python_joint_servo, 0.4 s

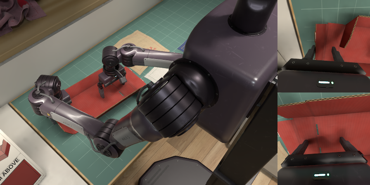R joints 21 -7 -24 64 -20 -85 51, 506 -6 15, 1 0 -100, 11 99 0, 110. L joints 25 7 9 64 -65 -88 -133, 540 260 44, 1 0 -100, -11 -99 0, 56. Torso joints 820. Base. Camera -75 503 979, 39 -47 -79, -74 -67 3
right.servo_j([0.359, -0.129, -0.422, 1.123, -0.341, -1.484, 0.889])
right.gripper.move(0.110)
left.servo_j([0.432, 0.116, 0.164, 1.118, -1.135, -1.532, -2.315])
left.gripper.move(0.056)
torso.move(0.820)
base.move(0.000, 0.000, 0.000)

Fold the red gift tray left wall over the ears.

right.servo_j([0.351, -0.129, -0.418, 1.096, -0.339, -1.458, 0.888])
left.servo_j([0.433, 0.114, 0.162, 1.117, -1.134, -1.534, -2.313])
left.gripper.move(0.046)
torso.move(0.819)
